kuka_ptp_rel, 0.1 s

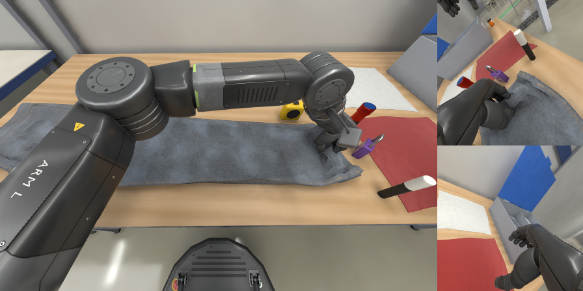R joints 135 97 -70 123 63 -103 49, 399 -528 202, 24 -20 -95, 73 -61 31, 78, tips 15 0 124, 21 93 126, 4 93 125, -13 93 122, -27 92 108. L joints 116 -12 -89 73 102 -53 -6, 438 -276 18, 0 -2 -100, 0 100 -2, 0, tips 18 -48 120, 21 -63 126, 3 -59 125, -13 -56 122, -27 -56 109. Torso joints 102. Base. Head 0 38. Camera 228 -3 350, 56 0 -83, 0 -100 0

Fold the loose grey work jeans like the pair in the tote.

L: PTP_REL {A1 0.52, A2 0.33, A3 0.60, A4 0.25, A5 0.35, A6 -0.80, A7 0.03}
L: SET_middle({middle_x -0.1, middle_y 1.2, middle_z -0.1})
